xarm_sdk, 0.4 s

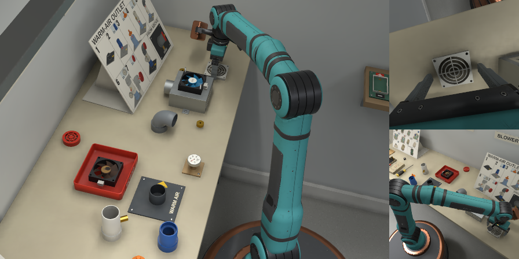R 416 -562 24, 0 0 -100, -2 100 0, 106. Camera 187 1046 1326, 12 -69 -71, -96 -25 8
arm.set_servo_cartesian([415.8, -562.3, 23.5, 179.9, -0.1, -178.8])
arm.set_gripper_position(823)

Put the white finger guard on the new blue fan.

arm.set_servo_cartesian([415.3, -561.9, 14.5, 179.9, -0.1, -178.7])
